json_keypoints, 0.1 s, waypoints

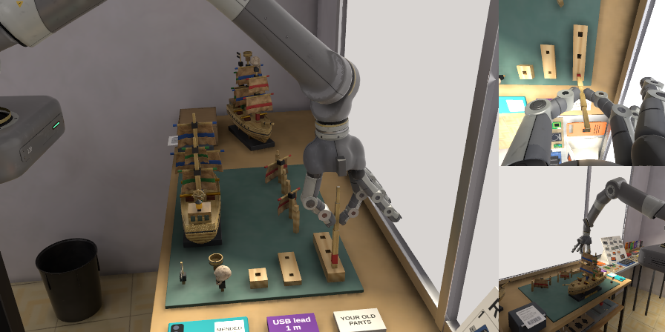R 730 1 157, 9 1 -100, 99 12 9, 2, tips 0 -14 175, 30 108 170, 0 11 178, -30 107 171. Base. Camera 598 -830 668, -4 90 -43, 100 3 -3
{"arm": {"points": [719.9, -0.9, 276.6, 719.7, -0.7, 156.1, 741.2, 1.8, 158.0], "thumb": [0.0, -14.0, 175.2], "index": [30.3, 107.7, 170.0], "middle": [0.0, 11.1, 177.5], "ring": [-30.3, 106.5, 171.2]}, "base": [0.0, 0.0, 0.000]}

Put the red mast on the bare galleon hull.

{"arm": {"points": [720.1, -0.7, 286.6, 720.5, -0.5, 166.2, 740.3, 1.6, 167.9], "thumb": [0.0, 5.1, 165.8], "index": [30.3, 99.4, 174.6], "middle": [0.0, -18.6, 160.9], "ring": [-30.3, 108.8, 169.6]}, "base": [0.6, 0.0, 0.000]}
